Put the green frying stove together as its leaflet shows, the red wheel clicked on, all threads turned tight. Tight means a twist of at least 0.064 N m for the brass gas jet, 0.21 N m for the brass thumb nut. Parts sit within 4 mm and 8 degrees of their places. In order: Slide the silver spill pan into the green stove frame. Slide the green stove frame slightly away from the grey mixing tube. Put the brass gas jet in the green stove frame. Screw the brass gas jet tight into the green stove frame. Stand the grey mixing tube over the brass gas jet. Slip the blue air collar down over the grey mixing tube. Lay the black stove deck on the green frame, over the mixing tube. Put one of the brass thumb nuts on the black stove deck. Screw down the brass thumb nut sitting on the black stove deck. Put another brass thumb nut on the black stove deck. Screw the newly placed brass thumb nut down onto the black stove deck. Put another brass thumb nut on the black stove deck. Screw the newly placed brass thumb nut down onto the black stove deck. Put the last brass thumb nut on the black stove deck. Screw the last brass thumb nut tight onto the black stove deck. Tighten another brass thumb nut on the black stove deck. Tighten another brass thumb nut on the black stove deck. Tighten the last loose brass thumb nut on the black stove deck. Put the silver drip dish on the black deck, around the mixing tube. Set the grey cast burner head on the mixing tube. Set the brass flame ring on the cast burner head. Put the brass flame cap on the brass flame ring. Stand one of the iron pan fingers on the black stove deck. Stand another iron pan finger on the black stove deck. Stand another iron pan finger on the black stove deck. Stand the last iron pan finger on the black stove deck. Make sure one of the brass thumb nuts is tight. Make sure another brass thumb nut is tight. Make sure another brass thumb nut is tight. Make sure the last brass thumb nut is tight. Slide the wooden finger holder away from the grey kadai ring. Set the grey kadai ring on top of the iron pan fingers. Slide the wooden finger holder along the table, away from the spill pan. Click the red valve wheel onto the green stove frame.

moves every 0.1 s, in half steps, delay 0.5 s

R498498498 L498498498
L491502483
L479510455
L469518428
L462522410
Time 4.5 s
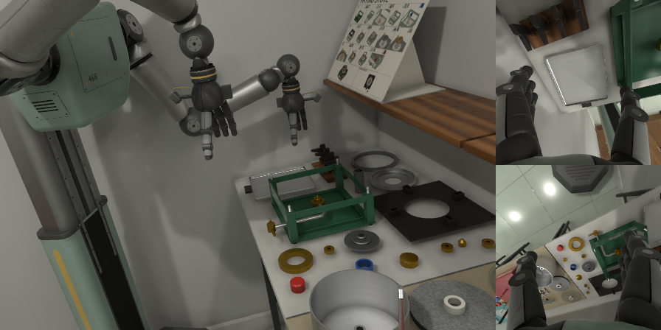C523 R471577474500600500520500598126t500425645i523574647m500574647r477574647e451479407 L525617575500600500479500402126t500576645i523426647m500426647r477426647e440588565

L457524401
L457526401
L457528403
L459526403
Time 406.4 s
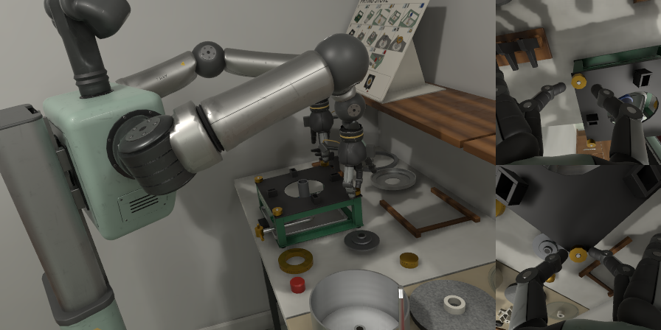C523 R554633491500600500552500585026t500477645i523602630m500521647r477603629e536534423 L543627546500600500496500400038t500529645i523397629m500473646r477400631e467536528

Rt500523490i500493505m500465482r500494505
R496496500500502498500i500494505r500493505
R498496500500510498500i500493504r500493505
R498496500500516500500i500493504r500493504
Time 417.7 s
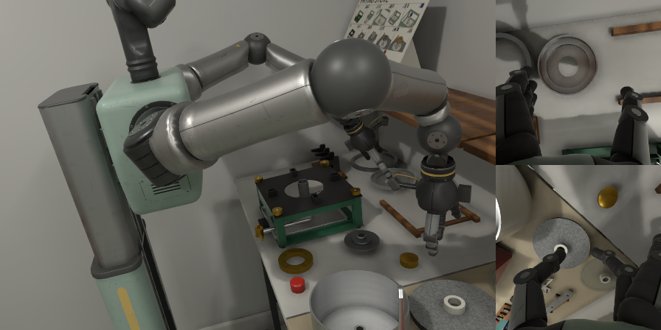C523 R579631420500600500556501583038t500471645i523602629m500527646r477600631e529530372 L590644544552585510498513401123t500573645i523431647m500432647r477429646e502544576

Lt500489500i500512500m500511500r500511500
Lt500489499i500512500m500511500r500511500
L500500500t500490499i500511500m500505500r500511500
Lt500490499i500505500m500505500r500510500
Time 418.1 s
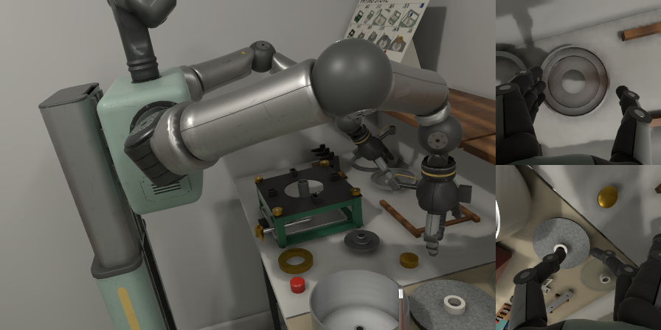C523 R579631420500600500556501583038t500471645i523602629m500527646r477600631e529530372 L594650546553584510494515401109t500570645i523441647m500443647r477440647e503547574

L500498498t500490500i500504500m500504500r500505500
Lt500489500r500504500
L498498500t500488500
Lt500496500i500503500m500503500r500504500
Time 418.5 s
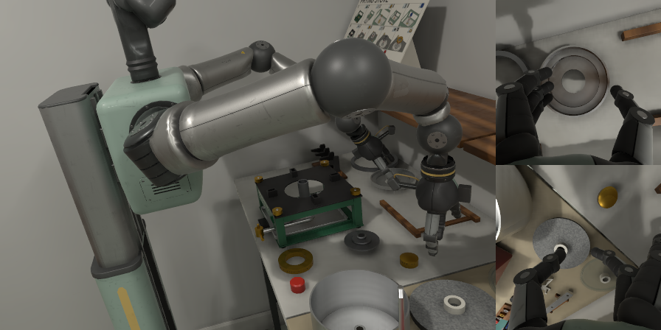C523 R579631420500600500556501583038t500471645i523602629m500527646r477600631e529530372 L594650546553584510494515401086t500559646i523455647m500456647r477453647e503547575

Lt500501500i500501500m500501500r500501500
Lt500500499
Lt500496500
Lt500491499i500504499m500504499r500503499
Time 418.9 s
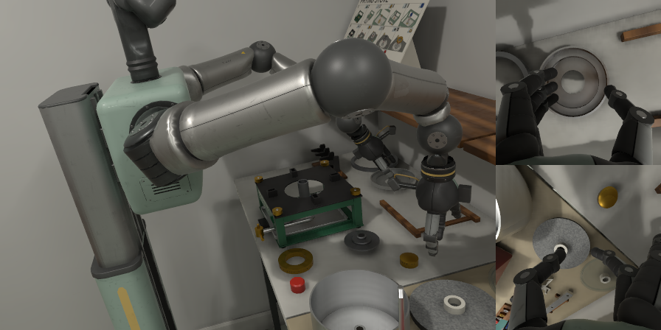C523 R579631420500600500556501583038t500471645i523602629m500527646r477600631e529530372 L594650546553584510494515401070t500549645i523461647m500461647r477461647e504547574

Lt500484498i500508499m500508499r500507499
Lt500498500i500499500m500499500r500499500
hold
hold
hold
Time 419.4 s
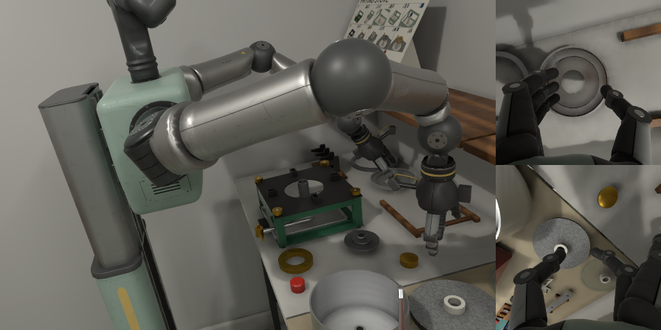C523 R579631420500600500556501583038t500471645i523602629m500527646r477600631e529530372 L594650546553584510494515401062t500543645i523463647m500463647r477463647e503547574

hold
hold
L495508510
L493518520
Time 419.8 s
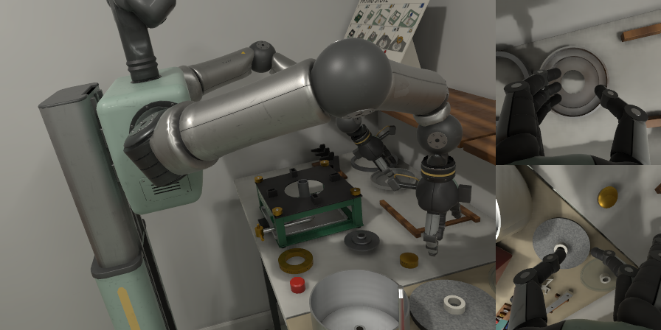C523 R579631420500600500556501583038t500471645i523602629m500527646r477600631e529530372 L594650546553584510494515401055t500537645i523464647m500464647r477464647e503547574

L493528517
L496530506
L498518500
hold
hold
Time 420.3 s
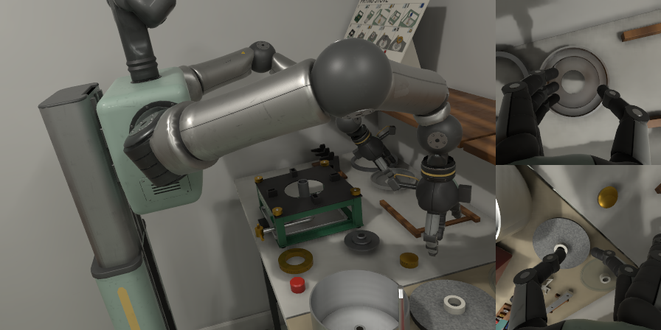C523 R579631420500600500556501583038t500471645i523602629m500527646r477600631e529530372 L594651547553584510494515401059t500539645i523462647m500462647r477463647e503548575

hold
L498498502
hold
hold
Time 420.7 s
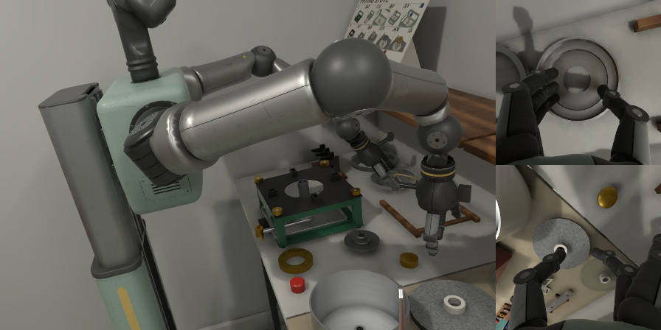C523 R579631420500600500556501583038t500471645i523602629m500527646r477600631e529530372 L594656549553584510494515401059t500539645i523462647m500462647r477463647e503551575

L498498502
hold
hold
hold
L482498497500500504500
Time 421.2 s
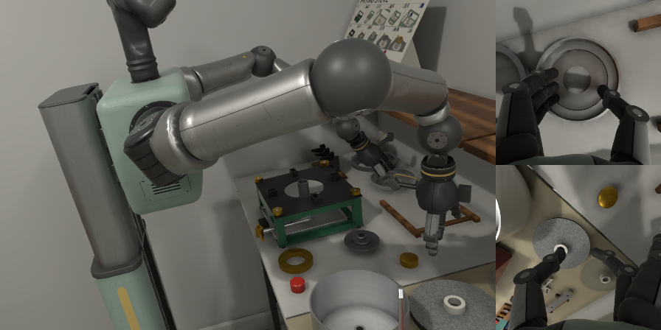C523 R579631420500600500556501583038t500471645i523602629m500527646r477600631e529530372 L594656549553584510494515401059t500539645i523462647m500462647r477463647e503551575

L465498492499500510500
L457498487497500514500
L455498485497500516500
L455498483497500518500e502500498
L457498481497500522500e502510498
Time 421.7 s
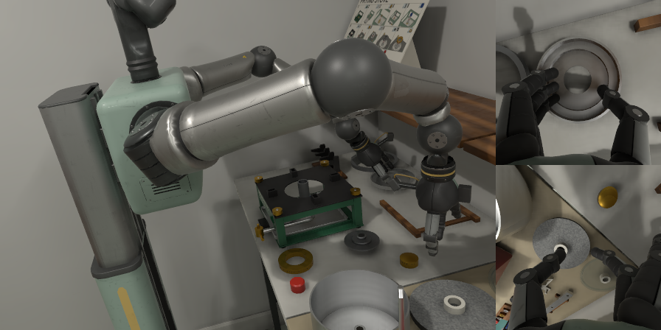C523 R579631420500600500556501583038t500471645i523602629m500527646r477600631e529530372 L592656549552585510494515401059t500539645i523462647m500462647r477463647e503550575

L459500481496500524500
L459500483496500524500
L457500481495500522500
L457500481495500522500
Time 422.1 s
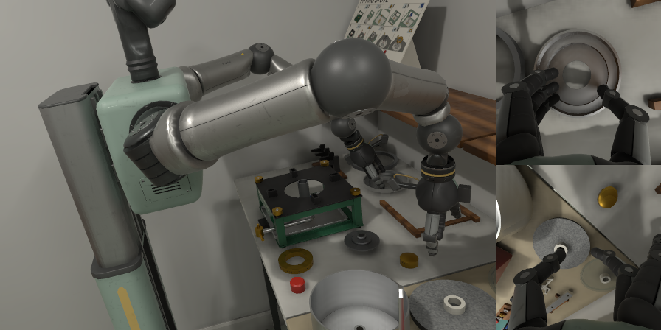C523 R579631420500600500556501583038t500471645i523602629m500527646r477600631e529530372 L583656545542591508492512401059t500539645i523462647m500462647r477463647e502548576

L457500483497500522500
L457500483497500522500
L457500481497500520500
L459498485497500514500
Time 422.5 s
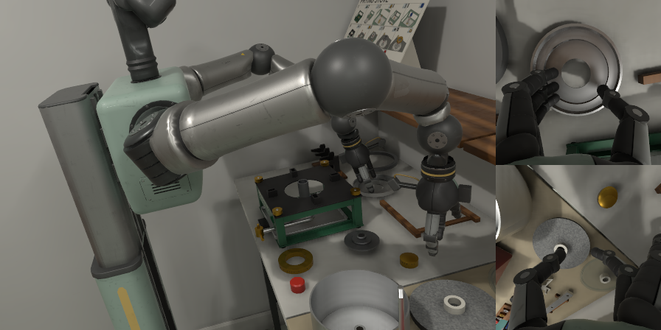C523 R579631420500600500556501583038t500471645i523602629m500527646r477600631e529530372 L574657541525597505491507401059t500539645i523462647m500462647r477463647e503549575

L479484491499500508500
L500472500
L506480502
L502492502
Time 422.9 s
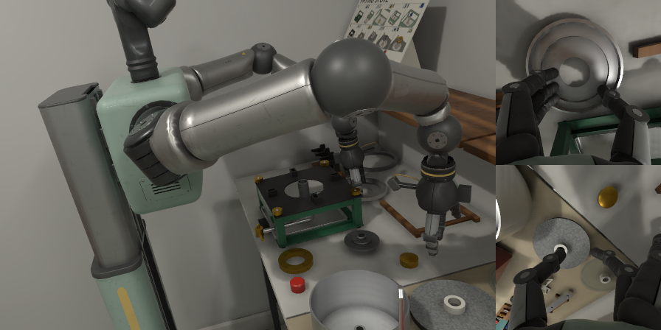C523 R579631420500600500556501583038t500471645i523602629m500527646r477600631e529530372 L564657537509600502490503401059t500539645i523462647m500462647r477463647e505548573

hold
hold
L509494507499488488500t500502500i500498500m500499500r500498500
L521490513499478480500t500505500i500495500m500495500r500495500
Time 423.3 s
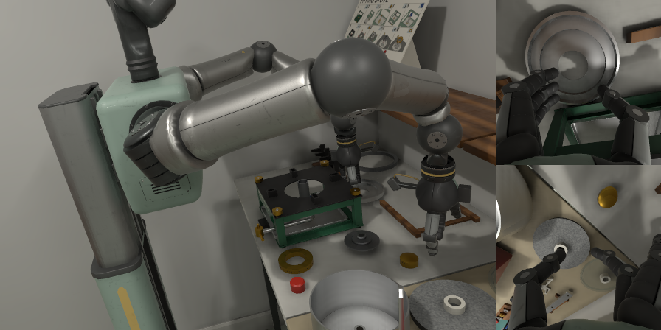C523 R579631420500600500556501583038t500471645i523602629m500527646r477600631e529530372 L562653536505600501490502401059t500539645i523462647m500462647r477463647e505546572

L525496512499478486500t500509500i500492500m500492500r500491500
L524502506498486496500t500511500i500489500m500489500r500489500
L514504501498494500500t500513500i500488500m500488500r500488500
L504500500t500513500i500488500m500488500r500488500
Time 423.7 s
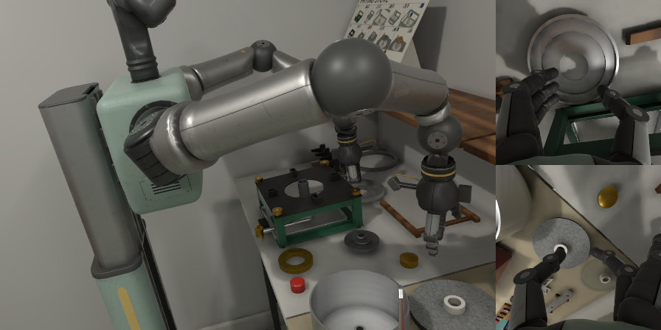C523 R579631420500600500556501583038t500471645i523602629m500527646r477600631e529530372 L564653536509600502493502400059t500539645i523462647m500462647r477462647e504546574

Lt500514500i500488500m500488500r500488500
Lt500513500i500488500m500488500r500488500
Lt500511501i500488500m500488500r500488500
Lt500511501i500490500m500490500r500489500
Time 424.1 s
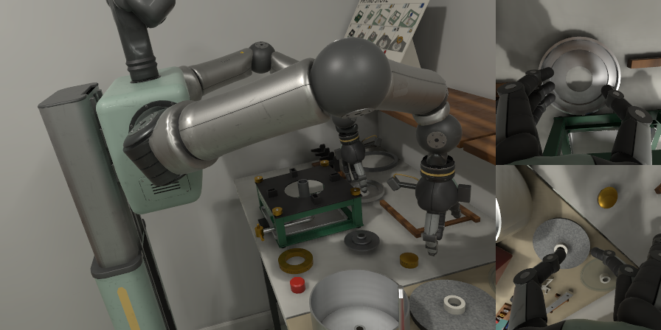C523 R579631420500600500556501583038t500471645i523602629m500527646r477600631e529530372 L569653538514599502505501400079t500549645i523452647m500452647r477452647e504548574

Lt500513499i500488499m500488499
Lt500513498i500488498m500488498r500489498
Lt500513495i500488496m500488496r500488496
Lt500512494i500489494m500489494r500486493
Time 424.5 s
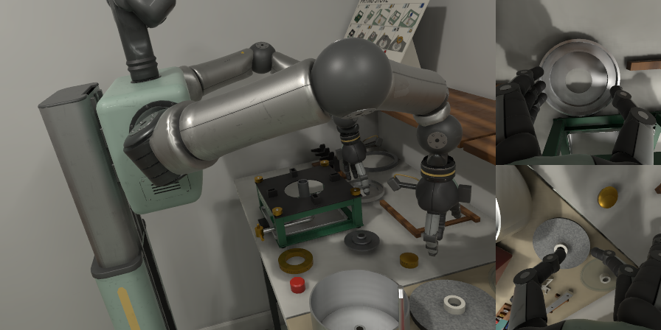C523 R579631420500600500556501583038t500471645i523602629m500527646r477600631e529530372 L569653538514599502505501400108t500563645i523438647m500438647r477438647e504548574

Lt500513492i500490493m500490493r500488493
Lt500510494
Lt500506496m500495497
hold
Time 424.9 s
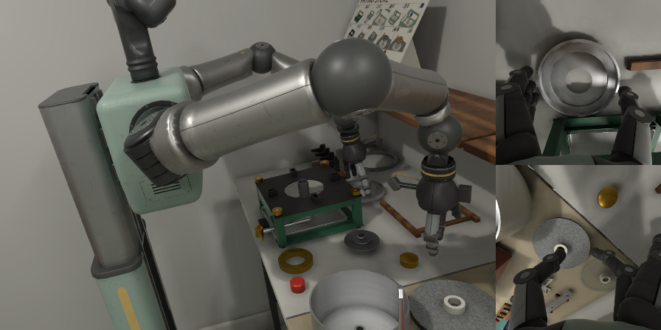C523 R579631420500600500556501583038t500471645i523602629m500527646r477600631e529530372 L569653538514599502505501400126t500577644i523423645m500423645r477425646e504548574

hold
hold
hold
L498512500
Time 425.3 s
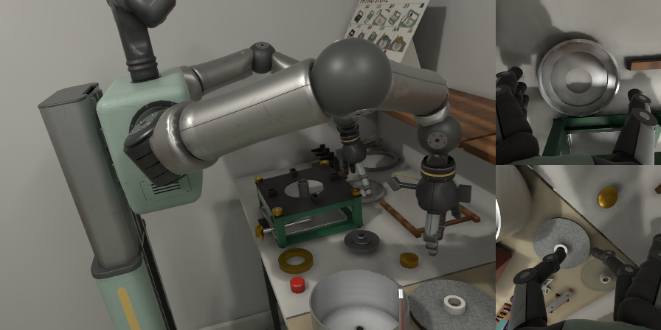C523 R579631420500600500556501583038t500471645i523602629m500527646r477600631e529530372 L569653538514599502505501400126t500588637i523414639m500414639r477414639e504548574

L498526500
L496528500500498500500
L496524500
L498512500
hold
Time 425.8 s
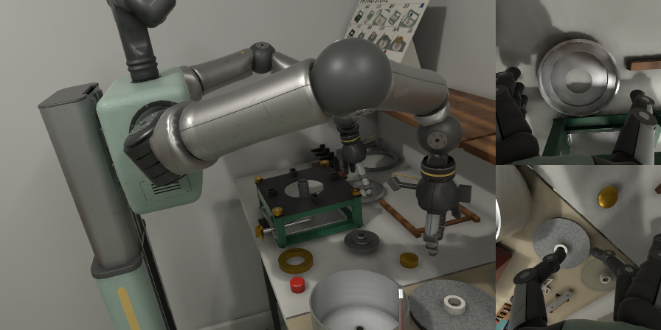C523 R579631420500600500556501583038t500471645i523602629m500527646r477600631e529530372 L569654538514599502505501400126t500589637i523413638m500413639r477413639e504548574

L498498500
hold
Lt500499501m500503502r500503502
Lt500495503i500504503m500506504r500507504
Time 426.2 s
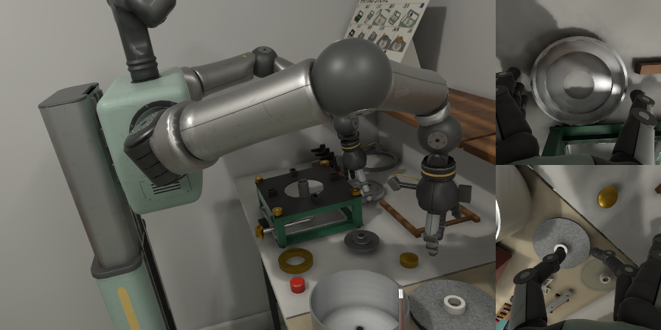C523 R579631420500600500556501583038t500471645i523602629m500527646r477600631e529530372 L569659538514599502506501400126t500589637i523413638m500413639r477413639e505551573

Lt500492506i500507505m500509506r500510506
Lt500489507i500510507m500511507r500512507
Lt500488506i500511506m500512505r500511504
Lt500493504i500510505m500507503r500505503
Lt500500499i500505502m500501500r500499500
Li500498499
Lt500493503i500500501m500504502r500508502
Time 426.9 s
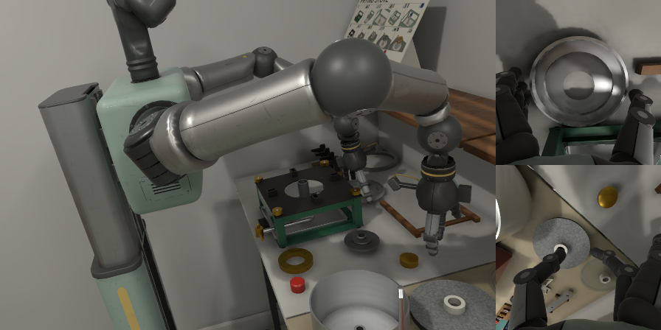C523 R579631420500600500556501583038t500471645i523602629m500527646r477600631e529530372 L569659538514599502506501400126t500585640i523417641m500419643r477420643e505551573

Lt500487506i500504502m500508503r500511503
Lt500482507i500509503m500511504r500513503
Lr500510503
Lt500481507m500511504r500511502
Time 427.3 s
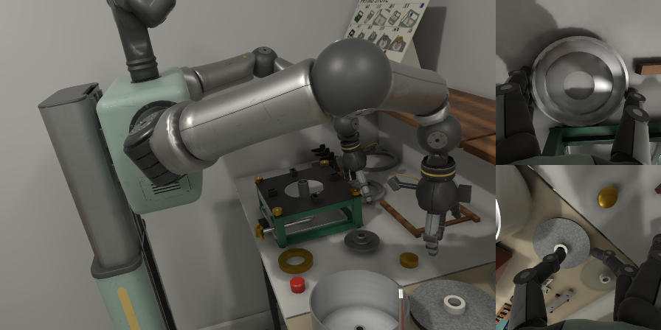C523 R579631420500600500556501583038t500471645i523602629m500527646r477600631e529530372 L569659538514599502506501400126t500582642i523425646m500422644r477424646e505551573

hold
Lr500511503
L498494500
L498470500502502496500
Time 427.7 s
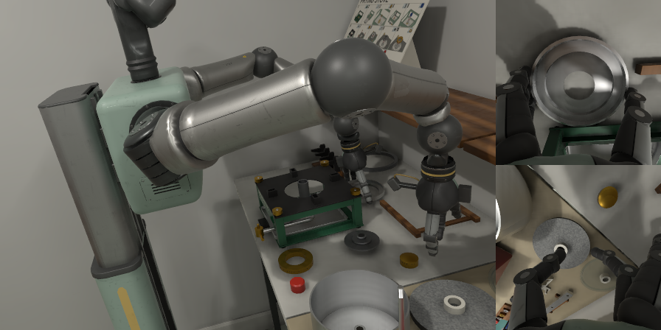C523 R579631420500600500556501583038t500471645i523602629m500527646r477600631e529530372 L569659538514599502506501400126t500580642i523427646m500423645r477427646e505551573

L500442500501504490500
L504418502503506486500
L504408504503508488500
L502404500502510498500
L493404492499512510500
L469422482497514518500e495448486
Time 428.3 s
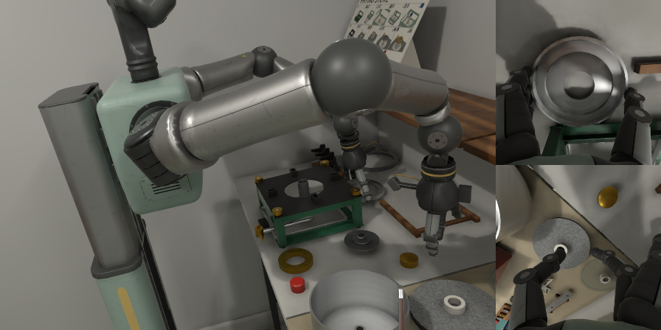C523 R579631420499600500556501583038t500471645i523602629m500527646r477600631e529530372 L569655538516599502505501400126t500580642i523427646m500423645r477427646e503548576

L444440472495514518500e493462492
L432462469497512512500e486478507
L428476469498510504500
L421480461502508498500
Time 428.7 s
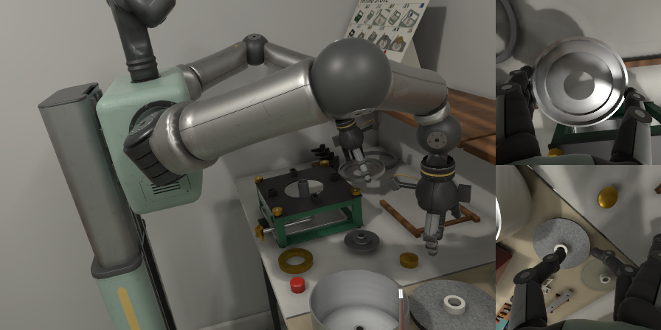C523 R579631420500600500556501583038t500471645i523602629m500527646r477600631e529530372 L570635538521598502498503400126t500580642i523427646m500423645r477427646e499537578

L417474451502510496500
L412470446502512496500
L408468442502514498500e487452487
L404474448500516500500e485446485
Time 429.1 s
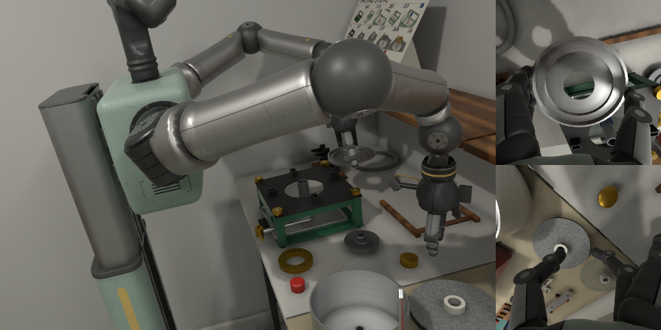C523 R579631420500600500556501583038t500471645i523602629m500527646r477600631e529530372 L558624532511599498488499401126t500580642i523427646m500423645r477427646e495530580

L403482458500518502500
L428508477498516502500
L457530491498512502500
L480526497
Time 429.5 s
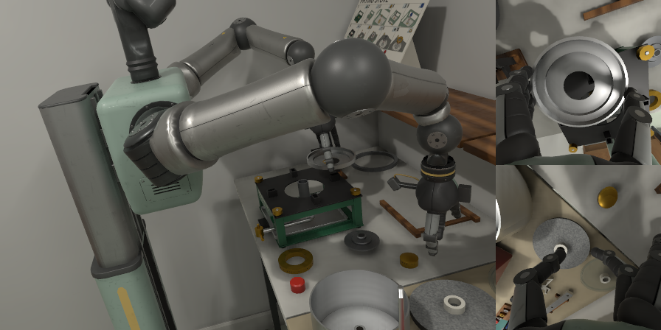C523 R579631420500600500556501583038t500471645i523602629m500527646r477600631e529530372 L540619521515599499480501402126t500580642i523427646m500423645r477427646e491523580

L494508498498502500500
hold
hold
L496522500
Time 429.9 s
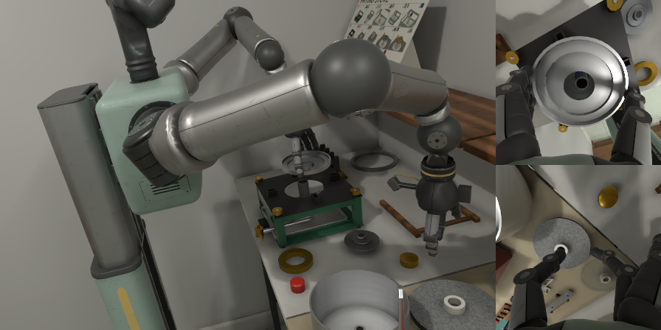C523 R578631420500600500556501583038t500471645i523602629m500527646r477600631e529530372 L523618513514599497469501405126t500580642i523427646m500423645r477427646e490521580

L496548500
L496554500
L498544500
L496526500
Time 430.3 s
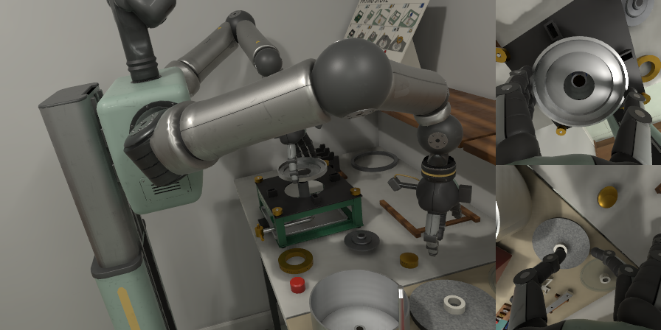C523 R579631420499600500556501583038t500471645i523602629m500527646r477600631e529530372 L522620512514599496467500406126t500580642i523427646m500423645r477427646e490522580

hold
hold
hold
hold
